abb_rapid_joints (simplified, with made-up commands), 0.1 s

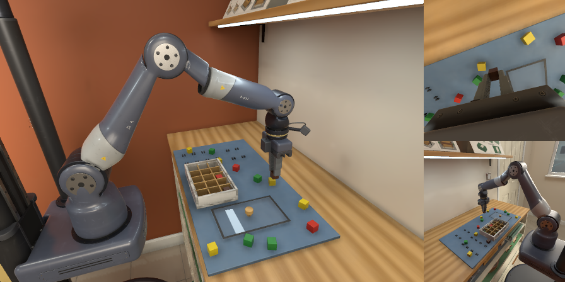R joints 2 46 65 0 68 1, 607 -21 92, 1 -1 -100, -5 -100 1, 21. Torso joints 498. Base. Camera 250 -600 509, 23 88 -42, 96 -27 -5
MoveAbsJ [2.1,46.2,65.3,-0.4,67.8,0.9], v10, fine, tool0;
g_MoveTo 21.3;
Set_torso [498.0];
Set_base [0.0,0.0,0.0];

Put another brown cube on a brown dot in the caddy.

MoveAbsJ [1.0,39.3,76.3,0.1,64.4,1.4], v500, fine, tool0;
g_MoveTo 20.3;
